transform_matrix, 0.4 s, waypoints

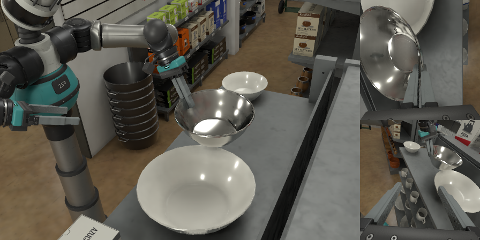R 284 -171 254, 44 78 -44, 89 -43 14, 80. L 488 99 178, 44 -7 -90, -89 6 -44, 3. Camera 937 -685 749, -43 70 -57, 87 48 -8
right matrix: 0.077 0.894 0.441 0.284 0.452 -0.425 0.784 -0.171 0.889 0.139 -0.437 0.254; gripper: 0.080
left matrix: -0.088 -0.894 0.439 0.488 -0.995 0.062 -0.072 0.099 0.037 -0.443 -0.896 0.178; gripper: 0.003

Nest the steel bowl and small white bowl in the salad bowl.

right matrix: 0.088 0.892 0.444 0.284 0.454 -0.433 0.779 -0.175 0.887 0.133 -0.443 0.254
left matrix: -0.228 -0.865 0.448 0.515 -0.972 0.175 -0.156 -0.002 0.057 -0.471 -0.880 0.173; gripper: 0.000
